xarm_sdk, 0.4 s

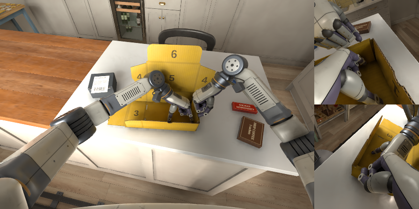R 474 -190 77, -28 -15 -95, 2 99 -16, 0, tips 33 62 106, 21 42 64, 5 40 64, -10 38 58, -22 38 55. L 481 -109 22, -34 -11 -93, 5 99 -13, 63, tips 18 9 124, 15 -94 127, 6 -43 73, -10 -41 62, -22 -40 57. Base. Head 0 52. Camera 123 1 593, 62 0 -79, 0 -100 0
right.set_servo_cartesian([474.3, -189.9, 77.1, -170.3, -15.7, 176.0])
right.set_gripper_position(0)
right.move_thumb(33.0, 61.9, 105.7)
right.move_index(20.8, 41.8, 63.5)
right.move_middle(5.0, 40.2, 63.9)
right.move_ring(-10.3, 37.5, 58.5)
right.move_little(-22.1, 37.7, 54.7)
left.set_servo_cartesian([480.5, -109.1, 22.1, -171.9, -19.4, 174.6])
left.set_gripper_position(558)
left.move_thumb(18.3, 9.3, 123.9)
left.move_index(14.6, -94.1, 126.9)
left.move_middle(6.2, -43.4, 72.8)
left.move_ring(-9.7, -40.7, 62.4)
left.move_little(-21.7, -40.1, 57.4)
base.move(0.0, 0.0, 0.0)
head.move(0.0, 52.0)

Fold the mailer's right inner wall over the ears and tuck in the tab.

right.set_servo_cartesian([475.8, -190.0, 75.7, -170.3, -15.7, 176.1])
right.move_thumb(34.5, 63.2, 104.2)
right.move_index(20.9, 41.7, 63.5)
right.move_ring(-10.5, 37.6, 58.4)
right.move_little(-21.8, 37.0, 54.8)
left.set_servo_cartesian([478.4, -115.0, 12.3, -170.9, -19.8, 174.4])
left.set_gripper_position(671)
left.move_thumb(11.9, 13.3, 122.8)
left.move_index(15.3, -114.3, 120.5)
left.move_middle(6.2, -43.3, 74.0)
left.move_ring(-9.7, -40.6, 65.1)
left.move_little(-21.6, -40.1, 59.1)
